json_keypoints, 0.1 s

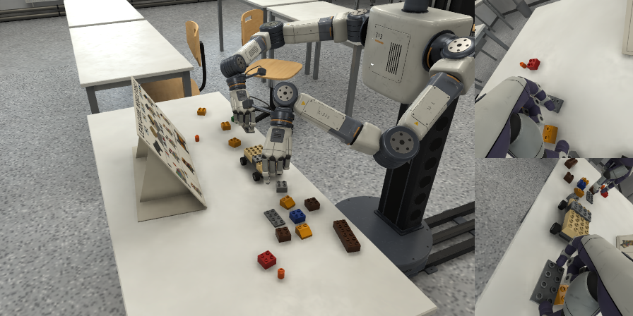R 565 -160 815, -1 -1 -100, 11 99 -1, 35, tips 15 12 113, 15 80 112, 6 43 69, -10 41 61, -22 40 55. L 645 170 840, 2 -2 -100, -61 -79 0, 31, tips 15 -16 116, 16 -79 121, 6 -44 73, -10 -40 65, -21 -39 58. Base. Camera 1066 959 1455, -32 -78 -53, -92 39 -2
{"right": {"points": [565.2, -159.0, 934.6, 561.6, -187.1, 814.8, 567.6, -132.4, 814.4], "thumb": [15.2, 11.8, 112.9], "index": [15.3, 80.3, 112.3], "middle": [5.9, 43.3, 68.7], "ring": [-9.6, 41.4, 60.8], "little": [-21.6, 39.6, 55.3]}, "left": {"points": [643.0, 172.3, 959.6, 629.6, 150.0, 839.8, 660.6, 190.1, 839.5], "thumb": [15.4, -15.6, 116.2], "index": [15.5, -78.9, 120.6], "middle": [6.3, -43.6, 72.9], "ring": [-10.1, -40.1, 64.7], "little": [-20.9, -39.2, 58.4]}, "base": [0.0, 0.0, 0.000]}

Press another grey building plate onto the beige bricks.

{"right": {"points": [574.4, -121.9, 948.6, 565.5, -139.5, 828.6, 582.1, -103.3, 828.7], "thumb": [15.2, 22.8, 110.9], "index": [16.3, 70.2, 109.3], "middle": [5.9, 44.3, 67.7], "ring": [-10.6, 41.4, 59.8], "little": [-21.5, 40.6, 54.3]}, "left": {"points": [658.3, 214.4, 949.6, 649.8, 184.0, 829.6, 670.0, 243.9, 829.7], "thumb": [15.4, -7.1, 119.9], "index": [15.5, -87.3, 121.4], "middle": [6.3, -43.7, 74.3], "ring": [-10.1, -40.1, 65.6], "little": [-21.1, -39.2, 59.4]}, "base": [-0.1, 0.0, 0.000]}
